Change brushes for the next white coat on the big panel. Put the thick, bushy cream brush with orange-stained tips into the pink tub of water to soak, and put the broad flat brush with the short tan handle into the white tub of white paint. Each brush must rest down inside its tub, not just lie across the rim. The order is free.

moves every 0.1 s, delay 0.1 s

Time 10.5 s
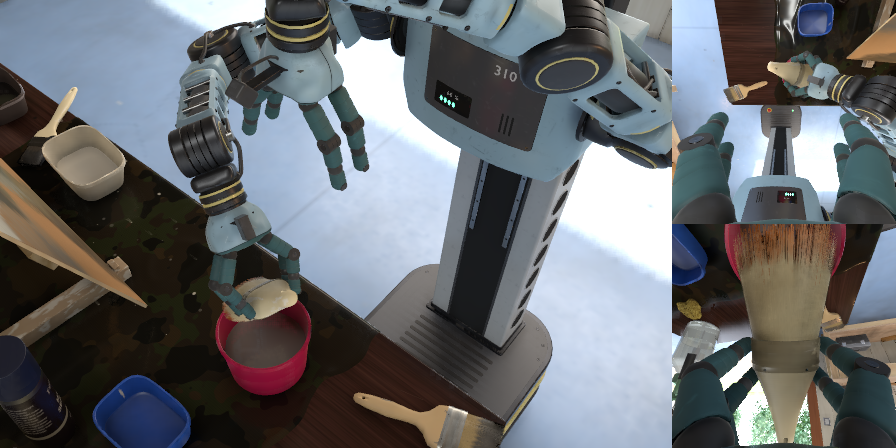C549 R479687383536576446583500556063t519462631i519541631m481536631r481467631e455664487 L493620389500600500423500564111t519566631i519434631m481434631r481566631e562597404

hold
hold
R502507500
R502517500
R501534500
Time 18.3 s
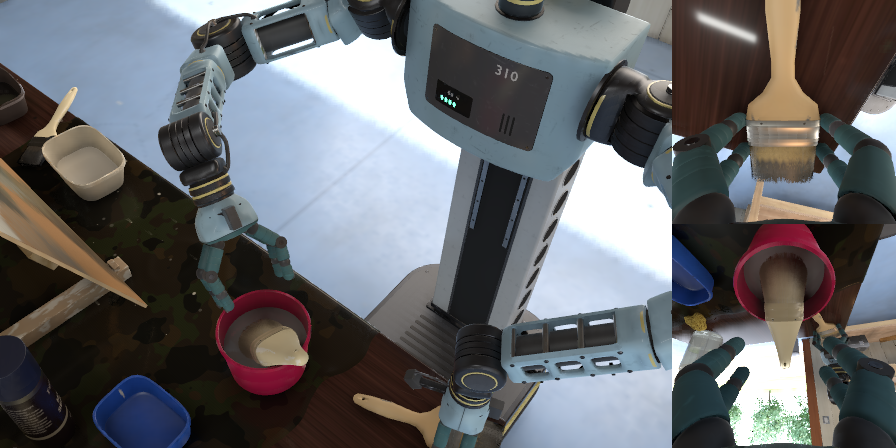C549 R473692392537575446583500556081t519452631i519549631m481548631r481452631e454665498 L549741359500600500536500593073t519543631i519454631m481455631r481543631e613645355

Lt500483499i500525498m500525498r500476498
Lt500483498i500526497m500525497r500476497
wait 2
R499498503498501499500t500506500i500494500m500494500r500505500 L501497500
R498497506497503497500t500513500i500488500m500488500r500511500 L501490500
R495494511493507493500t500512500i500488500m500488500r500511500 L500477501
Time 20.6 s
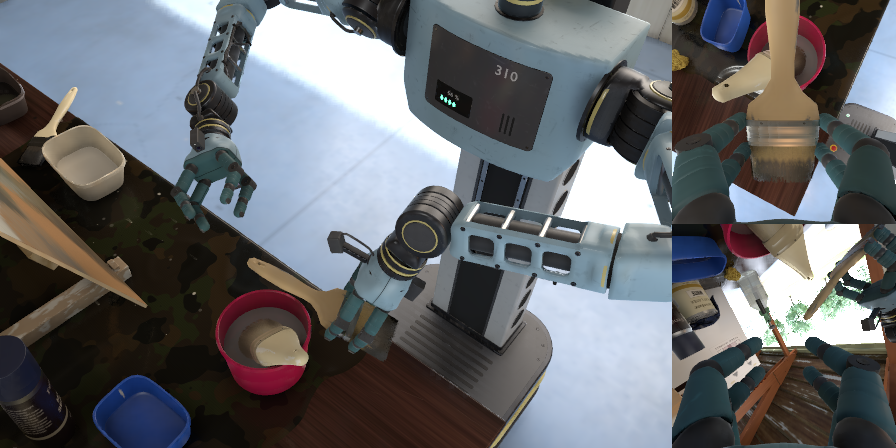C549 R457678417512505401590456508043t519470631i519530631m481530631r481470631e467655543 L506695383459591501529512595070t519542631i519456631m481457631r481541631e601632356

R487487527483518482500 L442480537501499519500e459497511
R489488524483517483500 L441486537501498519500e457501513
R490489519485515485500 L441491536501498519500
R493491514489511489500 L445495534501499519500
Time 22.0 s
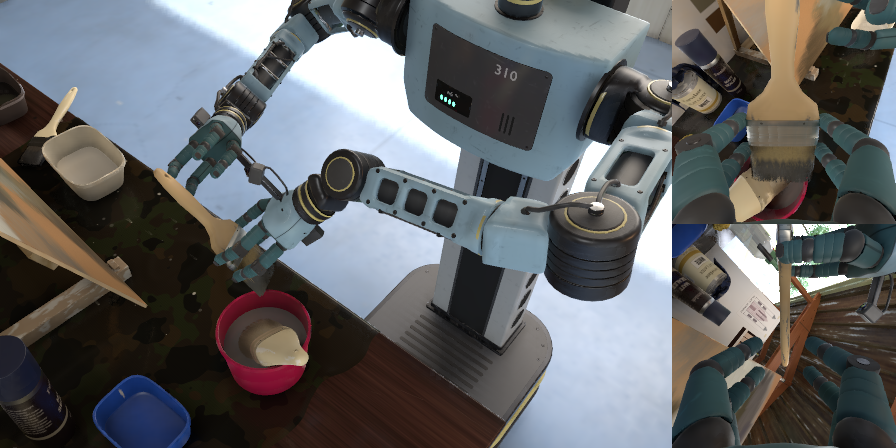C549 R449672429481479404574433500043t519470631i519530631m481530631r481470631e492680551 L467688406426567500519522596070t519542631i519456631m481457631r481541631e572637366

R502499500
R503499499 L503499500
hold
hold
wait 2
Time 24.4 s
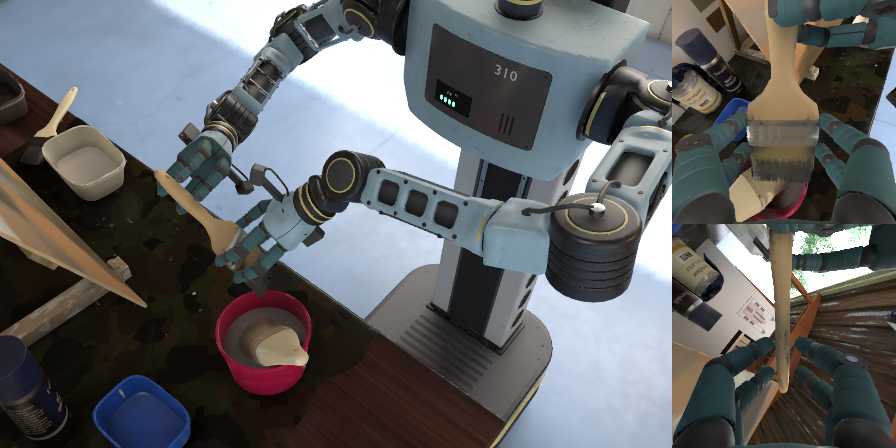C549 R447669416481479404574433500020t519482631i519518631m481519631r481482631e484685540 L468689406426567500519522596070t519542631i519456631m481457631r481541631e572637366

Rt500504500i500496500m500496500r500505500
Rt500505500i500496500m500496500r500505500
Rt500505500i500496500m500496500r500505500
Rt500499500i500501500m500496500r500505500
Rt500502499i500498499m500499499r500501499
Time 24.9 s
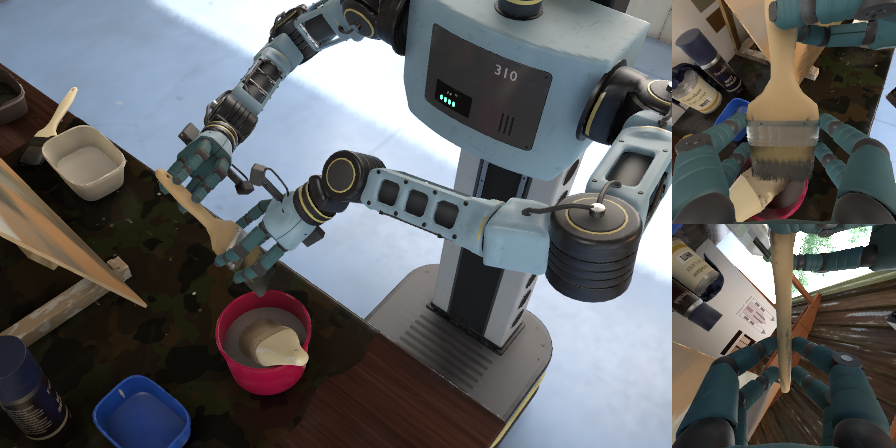C549 R447669416481479404574433500012t518487632i519515631m481514631r481488631e484685540 L468689406426567500519522596070t519542631i519455631m481457631r481541631e572637366

Rt500508497i500488496m500490496r500510496
Rt500515494i500479491m500481491r500519490
Rt500517492i500474487m500476488r500524487
Ri500475487
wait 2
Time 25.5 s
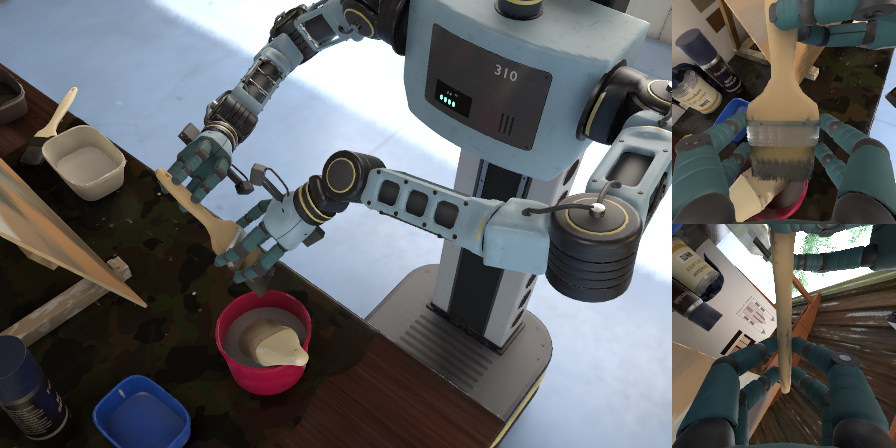C549 R447669416481479404574433500008t519488631i519513631m481513630r481490630e484685540 L468689406426567500519522596071t519543631i519455631m481456631r481542631e572637366

Lt500492500i500513500m500512500r500488500
Lt500499500i500499500m500501500r500501500
Lt500502500i500498500m500498500r500502500
Lt500504500i500496500m500496500r500504500
Lt500511500i500490500m500490500r500510500
Lt500523500i500480500m500479500r500522500
Lt500516501i500483500m500482500
Lt500510499
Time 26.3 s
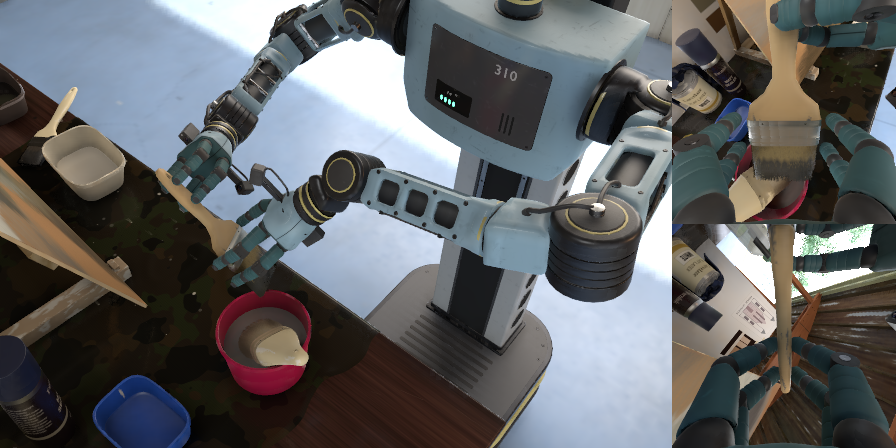C549 R447669416481479404574433500008t519488631i519513631m481513630r481490630e484685541 L468689406426567500519522596096t519556632i519444632m481445632r481553632e572637366

hold
hold
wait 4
L504497501
L509493500
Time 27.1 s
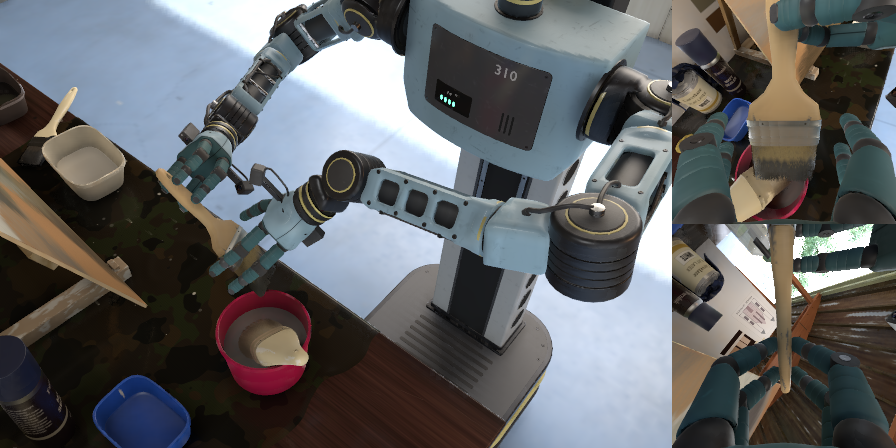C549 R447669416481479404574433500008t519488631i519513631m481513630r481490630e484685541 L468689406426567500519522596111t519566631i519433631m481434631r481566631e572637366

L518485500
L528477499
R501499502500500501500 L540472497
R499499505501501503500 L551471494
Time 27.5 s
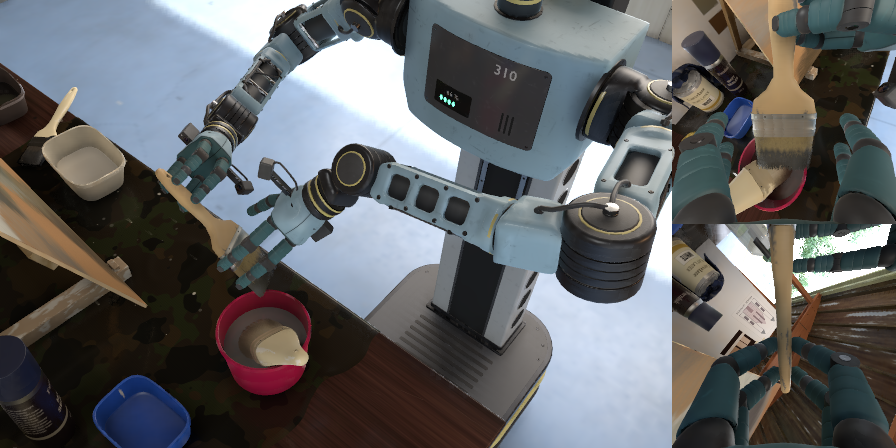C549 R447669416481479404574433500008t519488631i519513631m481513630r481490630e484685541 L472685406426567500519522596111t519566631i519433631m481434631r481566631e576635364

R496499511502504508500 L557474490e551483483
R492498519504507513500 L558480488e554487485
R488498526505510518500 L550488488e550492488
R484498533507512522500 L538493490
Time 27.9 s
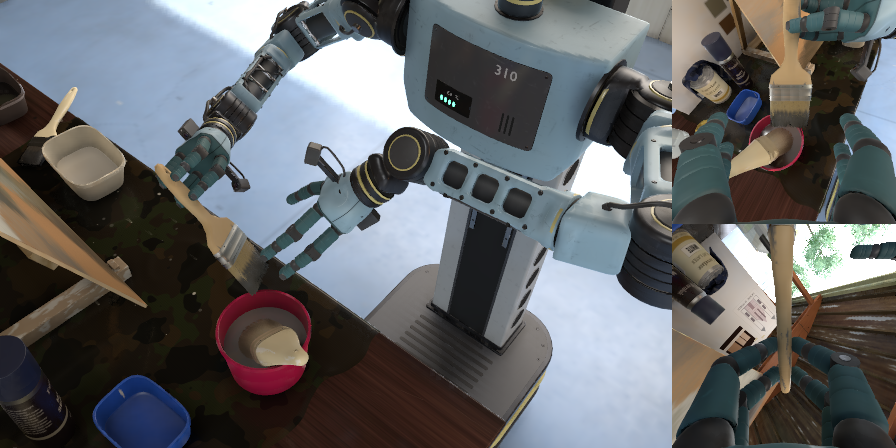C549 R446669419479479404579439496008t519488631i519513631m481513630r481490630e485684543 L489676403425566500519522596111t519566631i519433631m481434631r481566631e591630358

R481499537509513525500 L524497494
R479501539510514527500 L513499497
R478502540511514528500
R478503539512514527500
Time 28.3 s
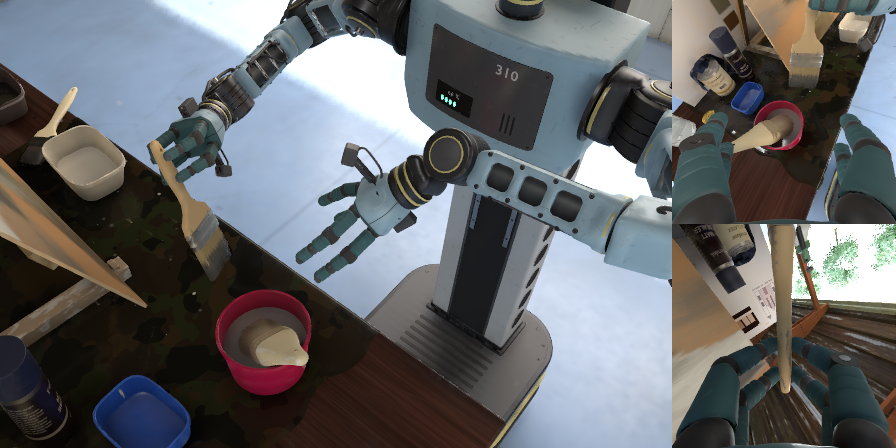C549 R440669430472482406591463480008t519488631i519513631m481513630r481490630e491681550 L499674401425567500519522596111t519566631i519433631m481434631r481566631e601629356

R477505539513514527500
R477507538514514526500
R475510538515514526500
R474512536516514525500 L501499500
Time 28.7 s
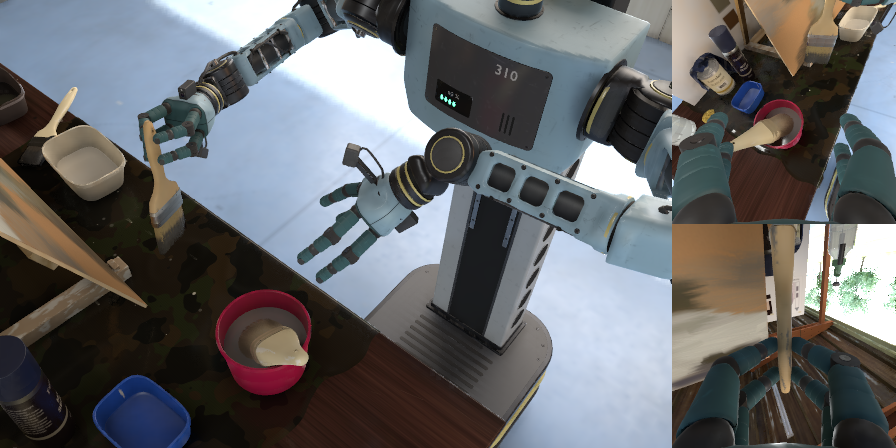C549 R432670443463485408593496463008t519489630i519513631m481513630r481490630e498678554 L499674400426567500519522596111t519566631i519433631m481434631r481566631e602629356

R474515535517513525500
R473517534518513524500
R472520532518513523500
R471522531519512522500
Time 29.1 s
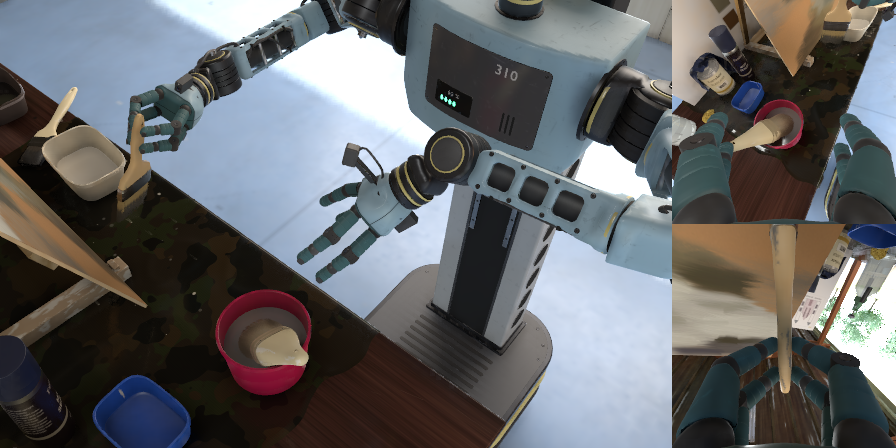C549 R422676455453490412583530452008t519489630i519513631m481512630r481490630e503678556 L499674400426567500519522596111t519566631i519433631m481434631r481566631e602629356

R470525530520512521500
R470527530521511520500
R469529529522511520500
R468531529523511519500
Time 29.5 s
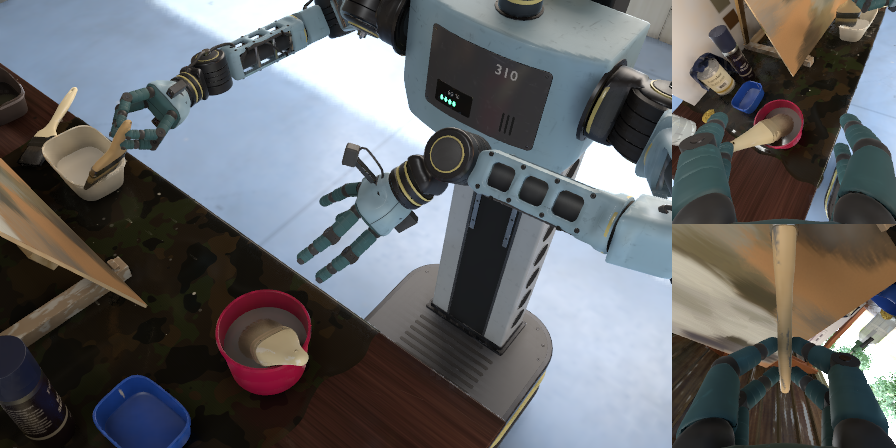C549 R412684465443496418565559452008t519489630i519513631m481512630r481490631e505681555 L499674400426567500519522596111t519566631i519433631m481434631r481566631e602629356

R468531527522510518500
R470529525521509516500
R475525520518508513500
R482519515514506509500
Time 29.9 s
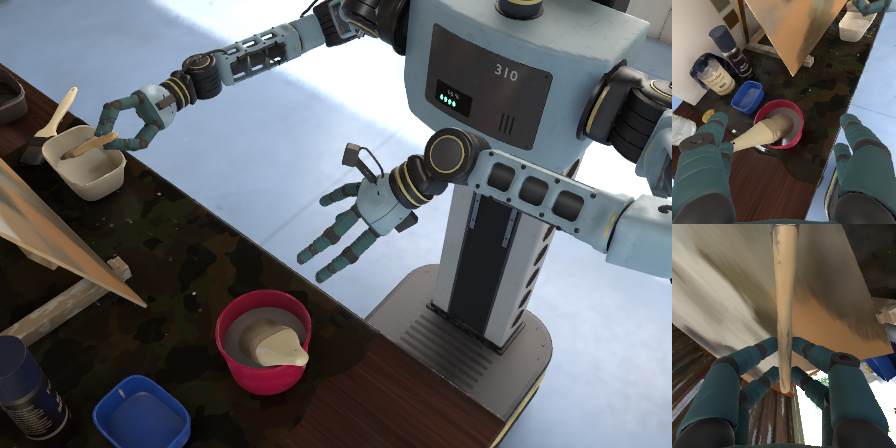C549 R400694474435503424545581464008t519489630i519513631m481512630r481490631e504685552 L499674400426567500519522596111t519566631i519433631m481434631r481566631e602629356

R489512510509504506500
hold
hold
hold
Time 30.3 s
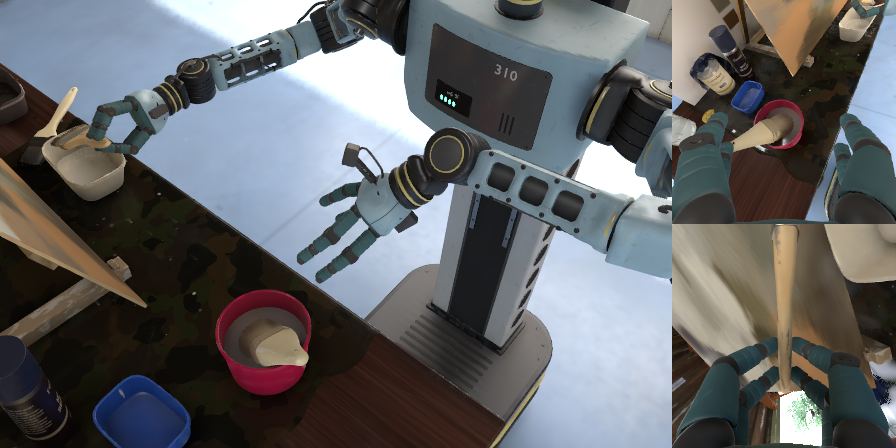C549 R395700478430506428536589472008t519489630i519513631m481512630r481490631e502687550 L499674400426567500519522596111t519566631i519433631m481434631r481566631e602629356

hold
R501504500
R501511500
R501523500
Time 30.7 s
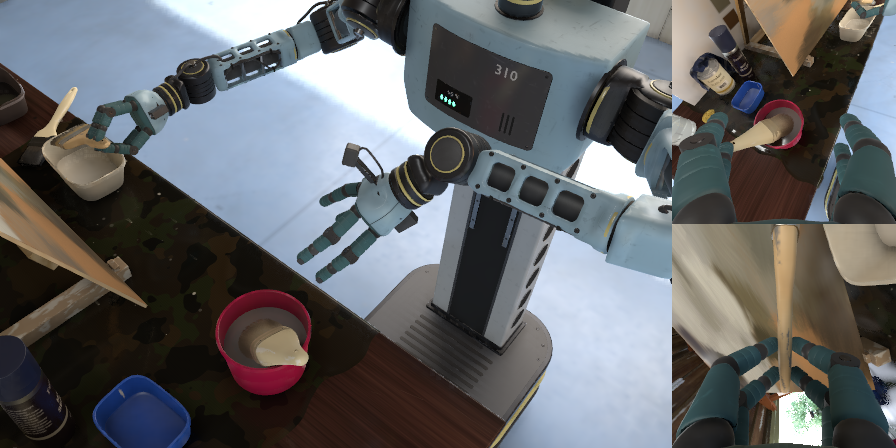C549 R395700478430506429536589472008t519489630i519513631m481512630r481490631e502687550 L499674400426567500519522596111t519566631i519433631m481434631r481566631e602629356

R501531500
R501536500
R502535500
R502529500
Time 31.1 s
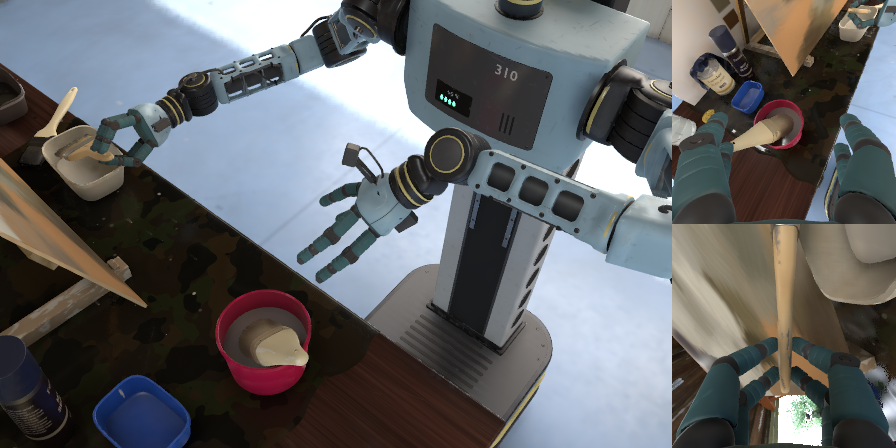C549 R395710478430506429536589472008t519489630i519513631m481512630r481490631e504693544 L499674400426567500519522596111t519566631i519433631m481434631r481566631e602629356

R502522500
R501515500
R501509500
R501505500
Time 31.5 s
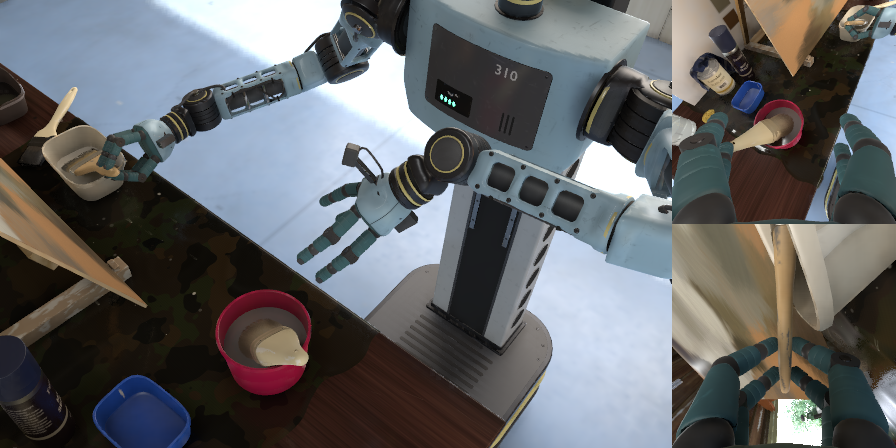C549 R395718478430506429536589472008t519489630i519513631m481512630r481490631e505697539 L499674400426567500519522596111t519566631i519433631m481434631r481566631e602629356

hold
hold
hold
Rt500511495i500480490m500482491r500518491
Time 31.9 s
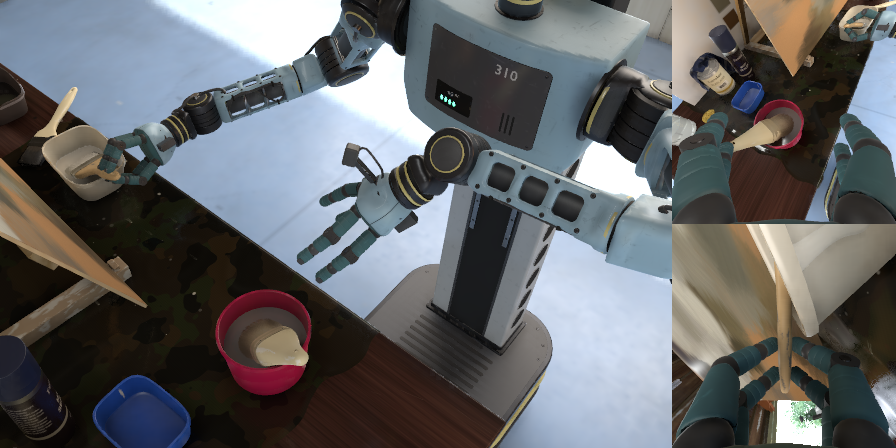C549 R395720478430506429536589472008t519489630i519513631m481512630r481490631e505698538 L499674400426567500519522596111t519566631i519433631m481434631r481566631e602629356

Rt500504499i500493498m500494498r500506498
Rt500499500i500501500m500501500r500499500
Rt500497500i500503500m500503500r500497500
Rt500495500i500504500m500505500r500495500
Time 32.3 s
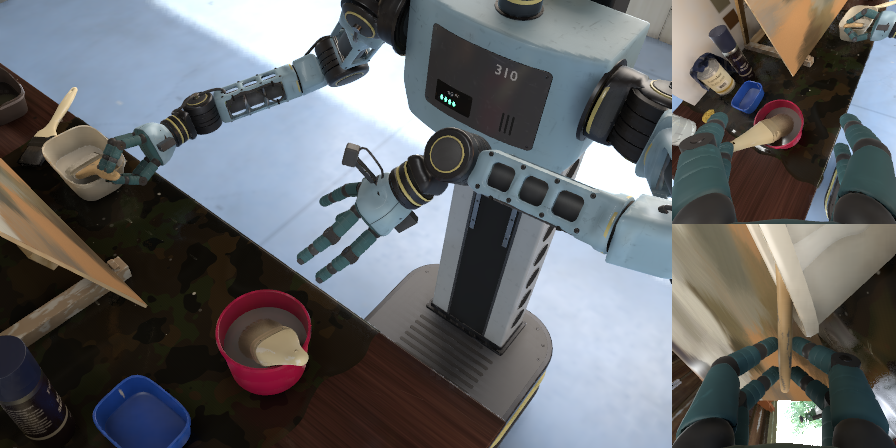C549 R395720478430506429536589472011t519488631i519515631m481514631r481489631e505698538 L499674400426567500519522596111t519566631i519433631m481434631r481566631e602629356

Rt500482500i500516499m500517500r500481499
Rt500473500i500530499m500528500r500471500
Rt500466500i500536499m500535500r500464500
Rt500464500i500537499m500536500r500462500
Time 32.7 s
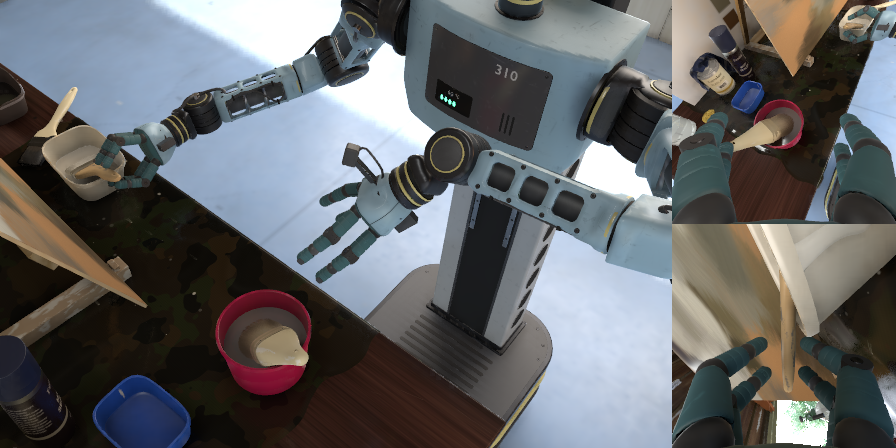C549 R395720478430506429536589473043t519470631i519530631m481529631r481473631e505698538 L499674400426567500519522596111t519566631i519433631m481434631r481566631e602629356

Rt500476500i500525499m500526499r500472499
Rt500487499i500513499m500515499
hold
hold
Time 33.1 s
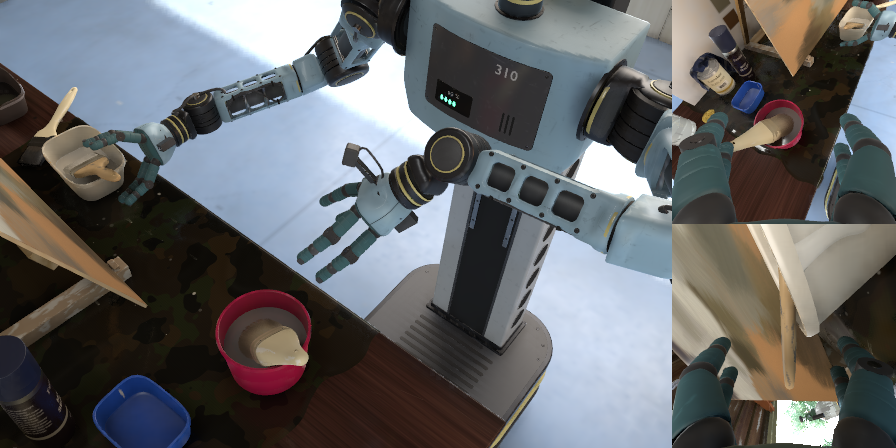C549 R395720478430506429536589473112t519435631i519565631m481564631r481436631e505698538 L499674400426567500519522596111t519566631i519433631m481434631r481566631e602629356

Rr500499500
hold
hold
hold
